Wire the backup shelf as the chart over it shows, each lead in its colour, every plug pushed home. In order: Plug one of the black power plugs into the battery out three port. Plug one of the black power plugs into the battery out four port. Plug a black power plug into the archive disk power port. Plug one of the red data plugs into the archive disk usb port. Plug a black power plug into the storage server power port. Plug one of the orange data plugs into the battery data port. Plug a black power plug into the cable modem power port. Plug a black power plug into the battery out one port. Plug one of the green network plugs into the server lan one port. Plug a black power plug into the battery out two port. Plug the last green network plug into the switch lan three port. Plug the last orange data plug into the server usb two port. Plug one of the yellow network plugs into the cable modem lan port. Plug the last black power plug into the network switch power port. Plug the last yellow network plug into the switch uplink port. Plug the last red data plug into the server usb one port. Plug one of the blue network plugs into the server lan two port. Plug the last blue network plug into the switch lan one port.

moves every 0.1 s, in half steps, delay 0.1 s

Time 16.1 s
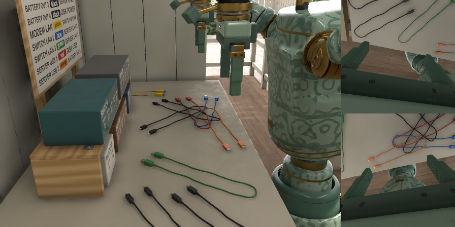C523 R520554519501600500499500600110e538505589 L529551406500600500499500600110e598499386

hold
hold
hold
hold
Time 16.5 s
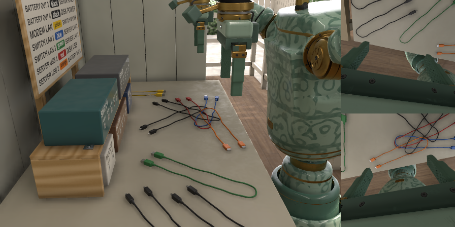C523 R520554518501600499499501600110e537505588 L529551406500600500498500600110e598499386

hold
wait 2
E490505
E466516
E439530
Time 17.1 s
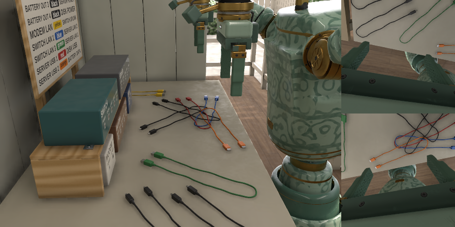C523 R520554518501600500499500600110e537505589 L529551406500600500498500600110e598499386

E423537
E431533
hold
hold
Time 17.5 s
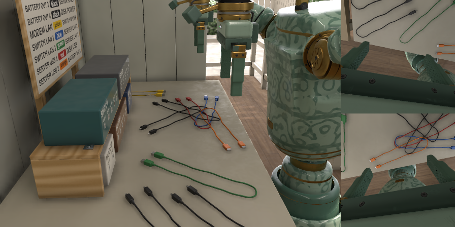C523 R520554518501600500499500600110e537505589 L529551406500600500498500600110e598499386

hold
hold
hold
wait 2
R486520496500490508492 L484516500500500512486
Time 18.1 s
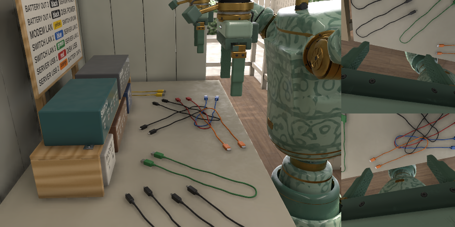C523 R520554518501600500499500600110e537505589 L529551406500600500498500600110e598499386

R466542491498480514477 L466534499500500526460
R448564485498470522500 L444556497499500540472
R438576481496464528485 L428568497499500552471
R434584479492460530500 L422572497499500558500e499626442
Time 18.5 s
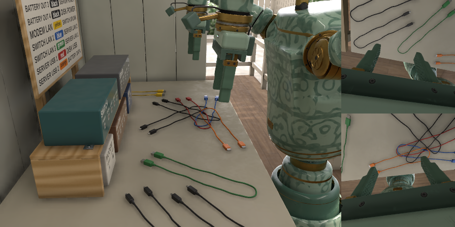C523 R512564516489599498482500598074e534511588 L520559406479598500498500600053e598512377

R432584479490460530485 L426566499499500556489e495640450
R432584479488460530500 L442550501499500546500e497624466
R434582477486458528485 L460534501499500532500e498588482
R436582477484458528500 L478516504498500518500
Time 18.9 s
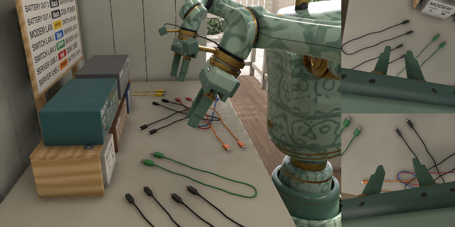C523 R497583512471595485455500589044e529524591 L506572405447585500499499600030e598536370

R436582477482460526486
R438582477480462524500 L500500502
R444580479480466522500
R464570485486476516500
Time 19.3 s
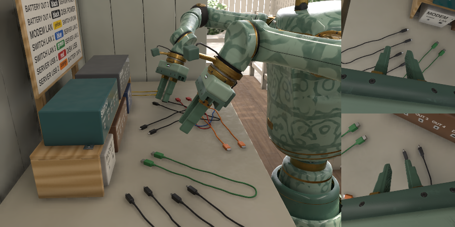C523 R483603507462585462429500570028e527541594 L505573406443582499498500600030e597537370

R484552494
R496528498
R500508500498500502500
R500500502
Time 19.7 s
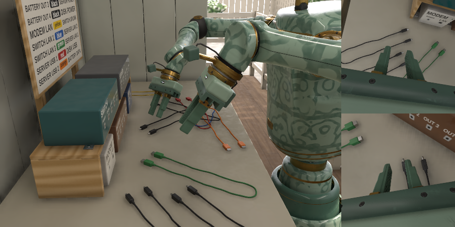C523 R481610506462582458426500567028e526547595 L505573406443582499498500600030e597537369

hold
R500502502
R498520504500500498500
R494538508
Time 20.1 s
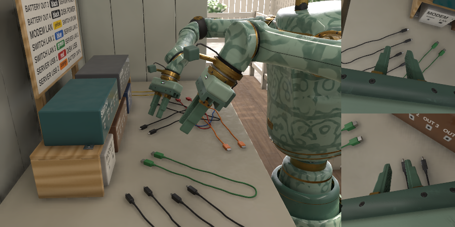C523 R481610506461582457426500567028e526548595 L505573406443582499498500600030e597537369

R492546510
R492540510
R496524506
hold
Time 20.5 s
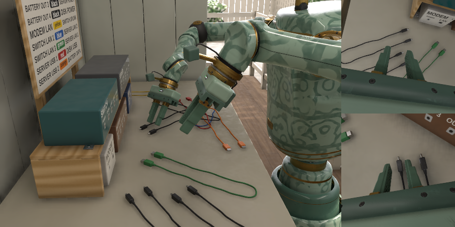C523 R479620508462582457426500567028e527553595 L504573406443582499498500600030e597537369

R500498500500502500500
hold
hold
hold
